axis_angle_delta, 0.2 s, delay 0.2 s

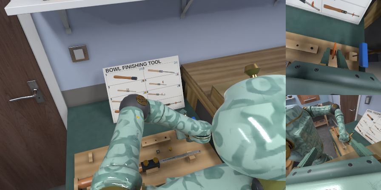R 310 -270 1268, 1 91 -40, 100 1 4, 110. L 526 -7 924, 65 15 -75, 23 -97 0, 22. Base. Camera -77 180 1664, 77 -2 -64, -5 -100 -3

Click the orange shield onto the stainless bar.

right position: 0.0 0.0 0.0
left position: 0.9 0.2 -1.2; rotation: -0.57 -0.19 -0.80 0.2
base: 0.0 0.0 0.0
